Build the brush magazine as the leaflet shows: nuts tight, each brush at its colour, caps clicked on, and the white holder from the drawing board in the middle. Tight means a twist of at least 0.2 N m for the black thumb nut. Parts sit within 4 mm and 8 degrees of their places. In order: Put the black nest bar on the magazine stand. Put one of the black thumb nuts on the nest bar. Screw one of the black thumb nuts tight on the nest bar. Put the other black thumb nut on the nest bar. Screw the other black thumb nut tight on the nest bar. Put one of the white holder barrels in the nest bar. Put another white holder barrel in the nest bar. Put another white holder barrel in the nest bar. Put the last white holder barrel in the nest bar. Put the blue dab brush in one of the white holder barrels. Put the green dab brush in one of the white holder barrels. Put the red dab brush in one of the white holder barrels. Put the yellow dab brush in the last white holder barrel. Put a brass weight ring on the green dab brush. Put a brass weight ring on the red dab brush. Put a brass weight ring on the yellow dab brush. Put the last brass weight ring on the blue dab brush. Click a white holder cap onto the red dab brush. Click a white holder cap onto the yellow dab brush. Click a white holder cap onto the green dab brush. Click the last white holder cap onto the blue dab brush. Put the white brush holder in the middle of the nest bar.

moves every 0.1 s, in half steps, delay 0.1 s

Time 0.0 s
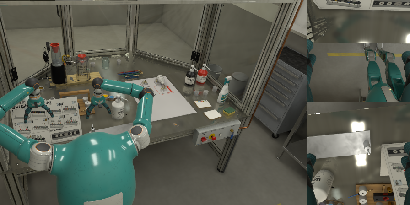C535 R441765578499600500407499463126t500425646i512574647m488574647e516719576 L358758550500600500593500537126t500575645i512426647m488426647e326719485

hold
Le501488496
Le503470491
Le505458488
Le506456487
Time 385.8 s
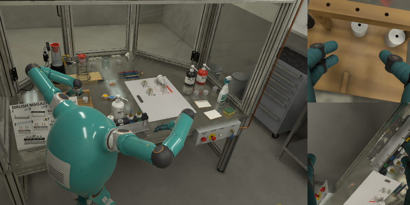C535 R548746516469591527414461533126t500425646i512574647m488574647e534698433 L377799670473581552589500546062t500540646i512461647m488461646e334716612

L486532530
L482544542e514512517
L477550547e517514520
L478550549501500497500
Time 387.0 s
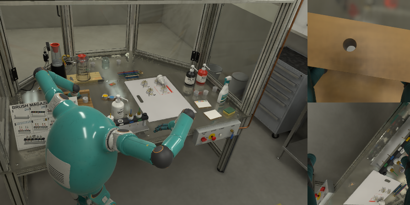C535 R548746516469591527414461533126t500425646i512574647m488574647e533698433 L367823689473581552589499546054t500536646i512465647m488464646e341726621

Lt500488500i500512500m500512500
Lt500495499i500504499m500503500
Lt500484495i500511497m500512497
Lt500473488i500520493m500521493
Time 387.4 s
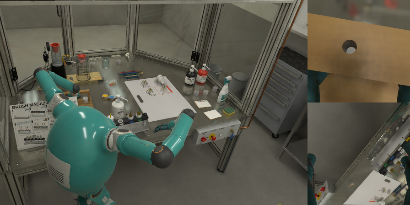C535 R548746516469591527414461533126t500425646i512574647m488574647e533698433 L367823689473581552589499546039t500528646i512473647m488471647e341727621

Lt500470487i500522492m500523492
L503496495t500476491i500519494m500521494
L506490487t500480493i500517495m500519495
R500500500 L510484480t500479493
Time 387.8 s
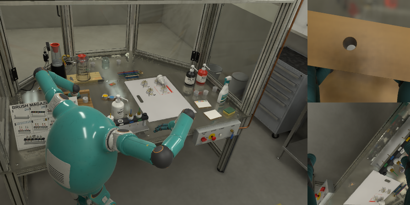C535 R548746516469591527414461533126t500425646i512574647m488574647e533698433 L368823689473581552589499546037t500526645i512473646m488472646e341726621

L513478475
L527468466498504501500
L545458458494510500500
L561450453490518501500
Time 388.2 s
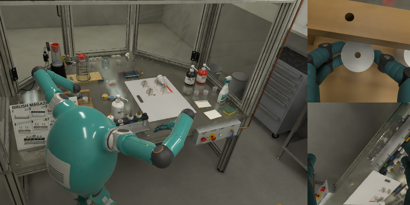C535 R548746516469591527414461533126t500425646i512574647m488574647e533698433 L374815681475582551590500543037t500527645i512473646m488472647e339722619

L575448451487524500500t500478492i500518495m500520494
L579446452487526500500t500475490i500520494m500522493
L581444451487526500500t500472489i500523493m500524492
L580444449487526498500t500471488i500524492m500525491e509478503
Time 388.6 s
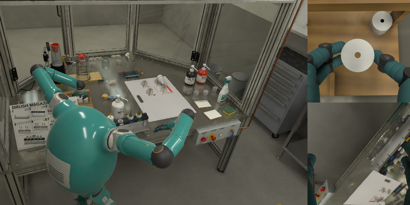C535 R548746516469591527414461533126t500425646i512574647m488574647e533698433 L391804670484587548597503525037t500526645i512474646m488472646e339718618

L580446449487526498500e515480508
L579446452489526499500i500523493m500525492e518484511
L581444451489528499500
L578444450491528497500t500474490i500521494m500523493
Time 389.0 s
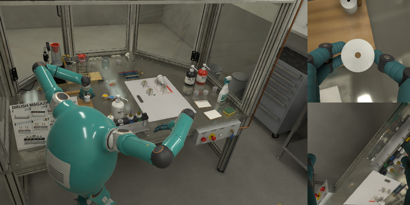C535 R548746516469591527414461533126t500425646i512574647m488574647e533697433 L409791659495590542600503505036t500526645i512474646m488472646e343714620

L580448449491528497500t500480493i500516495m500518495
L581446451492528496500
L581448451494528495500
L583454452496528495500e547484523
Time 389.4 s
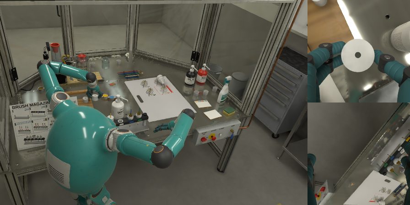C535 R548746516469591527414461533126t500425646i512574647m488574647e534698433 L425781649505592538599501486037t500527645i512474646m488472646e348713623

L587464451498530494500e554484525
L592476452502530493500
L596484453506530494500
L597488454508530493500
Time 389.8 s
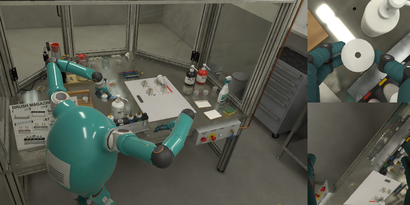C535 R548746516469591527414461533126t500425646i512574647m488574647e533698433 L448774637518592536592497462037t500527645i512474646m488472646e365710630

L597490454508530493500
L598490452510528493500e586498519
L598488452512528492500e590494511
L598490452512528492500e588498507
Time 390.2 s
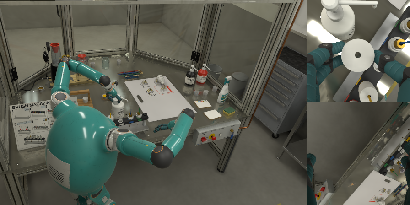C535 R548746516469591527414461533126t500425646i512574647m488574647e533698433 L470771627530587538582497442037t500527645i512474646m488472646e384710634

L595492455512528492500e587502502
L587492458511526494500
L574490464511522494500
L553494475509516495500
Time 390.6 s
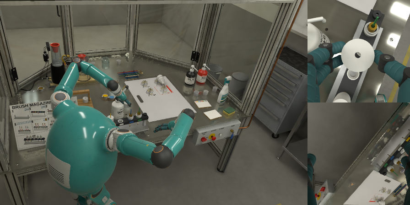C535 R548746516469591527414461533126t500425646i512574647m488574647e533698433 L489769617541583538569499428037t500527645i512474646m488472646e402711634

L533498485505510496500
L515498493
hold
hold
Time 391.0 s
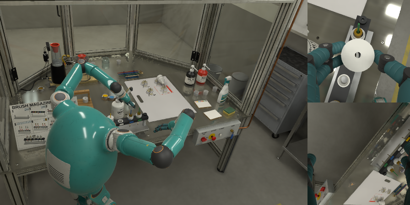C535 R548746516469591527414461533126t500425646i512574647m488574647e533698433 L493769615544581538566500425037t500527645i512474646m488472646e406711633

hold
hold
L509502508
L518506515501500502500
L529508524
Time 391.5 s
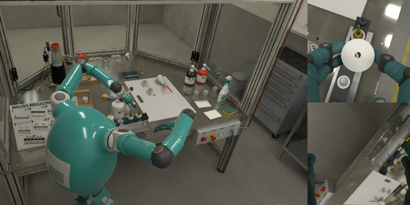C535 R548746516469591527414461533126t500425646i512574647m488574647e533698433 L495769617544581538566500425037t500527645i512474646m488472646e407712633

L538510532499500503500
L543512537499500503500
L541512537499500503500
L535518531499500503500t500478493i500517495m500520494
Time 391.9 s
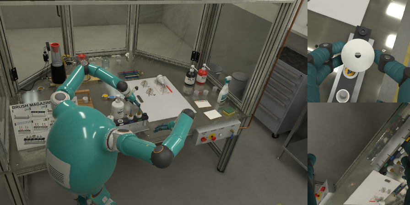C535 R548746516469591527414461533126t500425646i512574647m488574647e533698433 L504772624542583538566501425037t500527645i512474646m488472646e412714633

L529526524t500479493m500519494
L517538514t500480493i500516495e515516500
L506548506500500500500m500518495
L501544502
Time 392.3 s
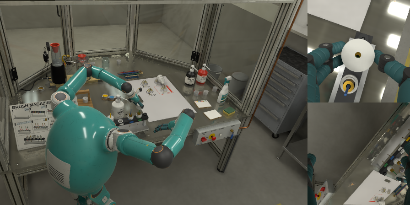C535 R548746516469591527414461533126t500425646i512574647m488574647e533698433 L508780628541583537566501425037t500527645i512474646m488472646e415718633

L500532500
L499520498
L500516500
hold
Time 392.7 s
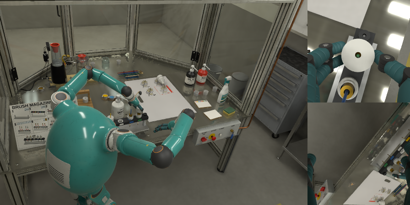C535 R548746516469591527414461533126t500425646i512574647m488574647e533698433 L508785628541583537566501425037t500527645i512474646m488472646e416722633

hold
hold
L499512498
L499526498
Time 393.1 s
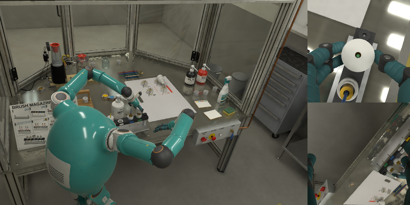C535 R548746516469591527414461533126t500425646i512574647m488574647e533698433 L508786628541583537566501425037t500527645i512474646m488472646e416722633

L500532500
L501530502
L500526500
L500522500
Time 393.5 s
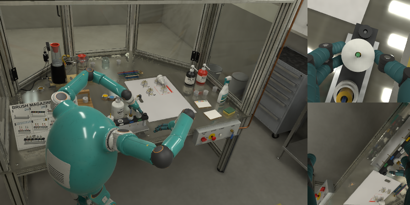C535 R548746516469591527414461533126t500425646i512574647m488574647e533698433 L508792628541583538566501425037t500527645i512474646m488472646e417726633

L497526499t500477492i500518495m500520494
L500520500t500478492i500517495
L500520500t500477492i500518495m500521494
L500518500t500474490i500521493m500523493
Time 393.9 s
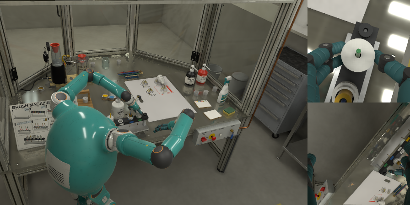C535 R548746516469591527414461533126t500425646i512574647m488574647e533698433 L508794628542583538566501425036t500527645i512474646m488472646e417727633

L500512500t500470487i500524492m500524493
L500506500
hold
hold
hold
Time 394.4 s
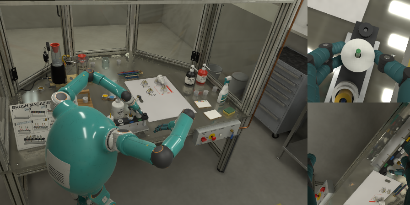C535 R548746516469591527414461533126t500425646i512574647m488574647e533698433 L508794628541583538566501425036t500526645i512474646m488472646e417727633

hold
L500496500
L500486500
L501486502
L500492500t500476491i500519494m500521494
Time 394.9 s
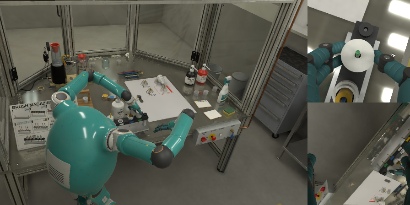C535 R549746516469591527414461533126t500425646i512574647m488574647e533698433 L508792628541583537566501425036t500526645i512474646m488472646e416726633

Lt500479493i500517495m500518495
hold
hold
L500506500
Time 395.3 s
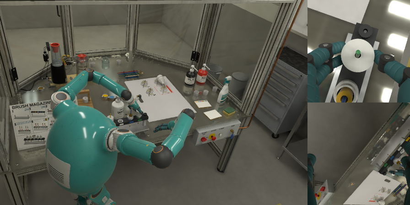C535 R548746516469591527414461533126t500425646i512574647m488574647e533698433 L508792628541583537566501425037t500527645i512474646m488472646e416726633

L500512500t500481494i500514496m500515496
Lt500492498i500506499m500506499
Lt500501500i500499500m500499500
Lt500502500i500498500m500498500
